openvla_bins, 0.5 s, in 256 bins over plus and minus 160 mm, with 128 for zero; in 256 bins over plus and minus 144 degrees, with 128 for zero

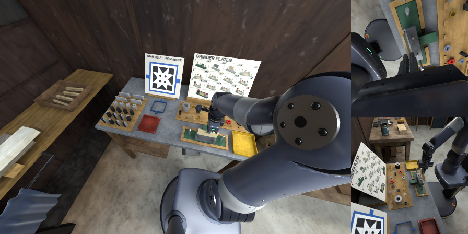R 181 72 631, 0 59 81, 23 -79 57, 5. Base. Camera 703, 0 -59 -81

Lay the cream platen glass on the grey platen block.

129 135 141 128 128 128 0 128 128 128
